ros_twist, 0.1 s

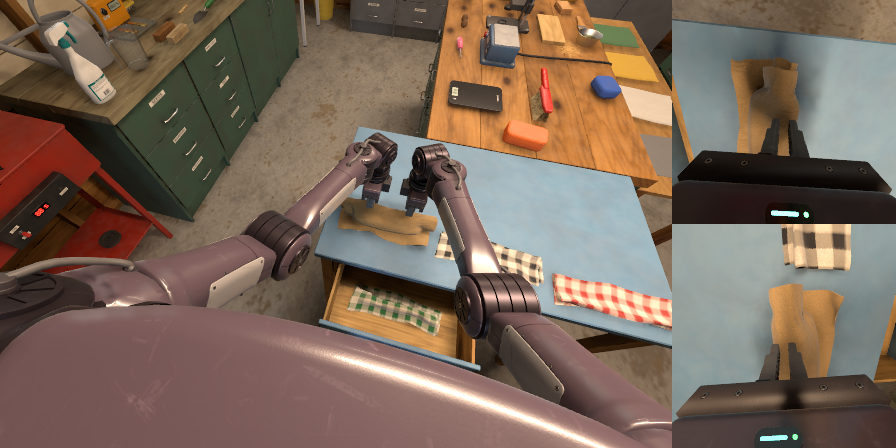R 622 -72 938, 0 -1 -100, -100 0 0, 12. L 622 48 937, 0 0 -100, 100 0 0, 12. Base. Camera 124 18 1617, 50 14 -86, 27 -96 0

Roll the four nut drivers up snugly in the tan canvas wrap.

right_twist: {linear: {x: -0.001, y: 0.002, z: -0.005}, angular: {x: 0.00, y: 0.00, z: 0.00}}
right_gripper: {position: 0.012}
left_twist: {linear: {x: -0.001, y: 0.001, z: -0.008}, angular: {x: 0.00, y: 0.01, z: -0.04}}
left_gripper: {position: 0.012}
cmd_vel: {linear: {x: 0.000, y: 0.000}, angular: {z: 0.00}}
